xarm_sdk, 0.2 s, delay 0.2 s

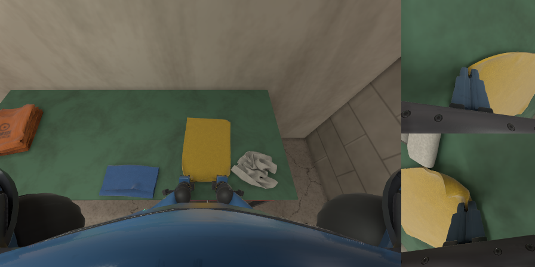R 314 -100 857, 51 0 -86, -86 7 -50, 4. L 313 76 858, 51 0 -86, 86 1 51, 4. Base. Head 0 60. Camera 97 0 1744, 50 0 -87, 0 -100 0
right.set_servo_cartesian([313.9, -100.4, 856.7, -149.7, 2.1, -93.2])
right.set_gripper_position(38)
left.set_servo_cartesian([312.7, 75.9, 857.6, 149.6, 0.1, 90.3])
left.set_gripper_position(35)
base.move(0.0, 0.0, 0.0)
head.move(-0.1, 60.2)

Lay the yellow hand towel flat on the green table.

right.set_servo_cartesian([313.2, -98.2, 853.9, -154.1, 1.3, -93.8])
right.set_gripper_position(0)
left.set_servo_cartesian([311.1, 77.8, 855.0, 154.1, 0.1, 90.3])
left.set_gripper_position(0)
base.move(-0.1, 0.0, 0.0)
